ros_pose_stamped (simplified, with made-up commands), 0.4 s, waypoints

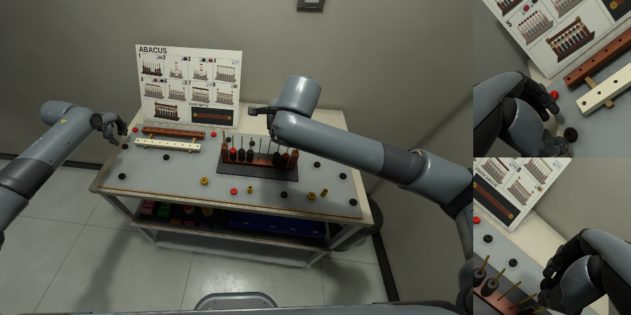R 576 -123 191, 2 0 -100, 100 -7 1, 16, tips 17 28 124, 25 61 124, 6 61 125, -13 42 61. L 672 420 70, 1 0 -100, -99 15 -1, 34, tips 17 -22 124, 26 -72 124, 6 -72 124, -13 -40 67. Camera 125 -2 634, 62 -2 -79, -3 -100 0
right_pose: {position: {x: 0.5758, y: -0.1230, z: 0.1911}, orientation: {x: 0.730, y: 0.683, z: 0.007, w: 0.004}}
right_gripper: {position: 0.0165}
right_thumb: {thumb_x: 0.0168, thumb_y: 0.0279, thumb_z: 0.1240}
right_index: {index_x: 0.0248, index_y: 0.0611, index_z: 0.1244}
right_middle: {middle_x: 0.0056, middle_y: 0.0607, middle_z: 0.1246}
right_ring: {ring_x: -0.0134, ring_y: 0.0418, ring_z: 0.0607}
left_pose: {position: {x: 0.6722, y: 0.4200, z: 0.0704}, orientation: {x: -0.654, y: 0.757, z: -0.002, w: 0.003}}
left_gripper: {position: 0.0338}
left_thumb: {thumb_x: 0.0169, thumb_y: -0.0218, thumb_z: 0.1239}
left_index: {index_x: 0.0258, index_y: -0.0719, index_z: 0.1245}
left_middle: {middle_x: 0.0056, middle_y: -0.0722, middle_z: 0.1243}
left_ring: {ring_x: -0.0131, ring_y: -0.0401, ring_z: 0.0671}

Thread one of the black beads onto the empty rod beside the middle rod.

right_pose: {position: {x: 0.5642, y: -0.1183, z: 0.1897}, orientation: {x: 0.758, y: 0.652, z: 0.003, w: 0.002}}
right_gripper: {position: 0.0020}
right_thumb: {thumb_x: 0.0170, thumb_y: 0.0336, thumb_z: 0.1230}
right_index: {index_x: 0.0248, index_y: 0.0590, index_z: 0.1240}
right_middle: {middle_x: 0.0056, middle_y: 0.0586, middle_z: 0.1241}
right_ring: {ring_x: -0.0132, ring_y: 0.0413, ring_z: 0.0611}
left_pose: {position: {x: 0.6722, y: 0.4201, z: 0.0703}, orientation: {x: -0.654, y: 0.757, z: -0.002, w: 0.003}}
left_gripper: {position: 0.0341}
left_thumb: {thumb_x: 0.0170, thumb_y: -0.0215, thumb_z: 0.1239}
left_index: {index_x: 0.0258, index_y: -0.0724, index_z: 0.1246}
left_middle: {middle_x: 0.0056, middle_y: -0.0726, middle_z: 0.1244}
left_ring: {ring_x: -0.0129, ring_y: -0.0404, ring_z: 0.0667}
